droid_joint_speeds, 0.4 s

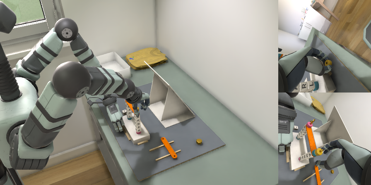R joints 151 16 31 117 15 -6 -29, 488 -66 928, 1 -1 -100, 82 58 0, 34, tips 12 16 105, 20 63 106, 5 63 106, -8 34 55. L joints 134 -4 7 120 -34 -1 -84, 409 31 789, 17 -1 -98, 5 100 0, 15, tips 13 -26 104, 20 -53 105, 5 -53 105, -8 -34 55. Torso joints 613. Base. Camera 187 -862 1629, 29 76 -58, 91 -40 -7

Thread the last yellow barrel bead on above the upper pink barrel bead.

[-0.22, -0.01, -0.19, -0.08, 0.14, 0.30, 0.31, 0.57, 0.000, 0.000, 0.000, 0.000, 0.000, 0.000, 0.000, 0.000, 0.000, 0.000, 0.000, 0.000, 0.61, 0.04, 0.08, 0.21, 0.12, -0.08, 0.57, 1.00, 0.000, -0.016, -0.004, -0.001, 0.009, -0.004, -0.001, 0.009, -0.004, 0.000, 0.000, -0.006, 0.000, 0.000, 0.000, 0.000]
